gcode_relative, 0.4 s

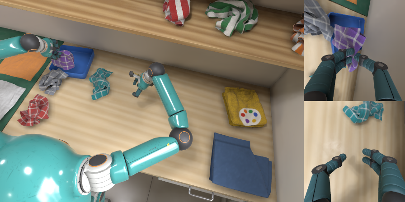R 553 -225 941, 12 43 -89, 99 5 16, 39, tips 0 -29 146, 12 27 147, -12 27 147. L 624 223 1009, 61 6 -79, 79 6 61, 0, tips 0 7 143, 12 -8 145, -12 -9 145. Base. Camera -61 -413 1842, 53 8 -84, 24 -97 6

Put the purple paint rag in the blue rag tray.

T1 G91 G1 X0.0 Y0.0 Z0.0 A0.0 B0.0 C0.0 S39.1
T2 G91 G1 X29.2 Y6.3 Z-6.0 A0.1 B-4.1 C1.0 S0.0
